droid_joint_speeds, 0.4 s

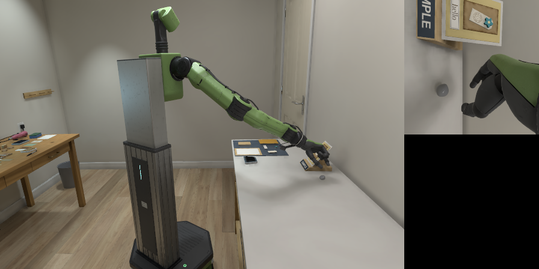R joints -13 59 58 -29 27, 313 -768 75, -24 -68 -69, 94 -34 0, 22, tips 15 21 124, 15 73 125, 6 44 74, -10 40 66. Torso joints 787. Base. Camera -898 -1046 561, 74 62 -27, 63 -77 -4

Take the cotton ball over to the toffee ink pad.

[0.20, -0.14, -0.27, 0.19, -0.20, 0.77, 0.000, 0.000, 0.000, 0.000, 0.000, 0.000, 0.000, 0.000, 0.000, 0.000, 0.000, 0.000, 0.000, 0.000, 0.000, 0.000]
